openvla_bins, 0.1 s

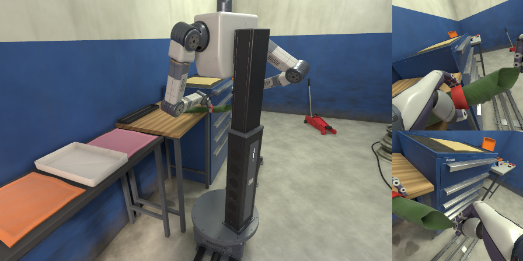R 299 -175 1540, -38 86 35, -8 -41 91, 0, tips 15 51 123, 26 54 127, 5 38 120, -10 43 55, -22 42 51. L 105 -163 1527, 37 66 65, 8 67 -74, 51, tips 16 -12 125, 24 -78 125, 6 -78 126, -10 -43 56, -22 -42 51. Base. Camera 1343, -3 -91 -41

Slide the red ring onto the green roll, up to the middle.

128 128 128 128 128 128 0 128 125 129 129 131 129 128 130 129 128 128 129 128 128 128 128 127 128 128 128 128 97 128 128 128 128 128 128 128 128 128 128 128 128 128 128 128 128 128 128
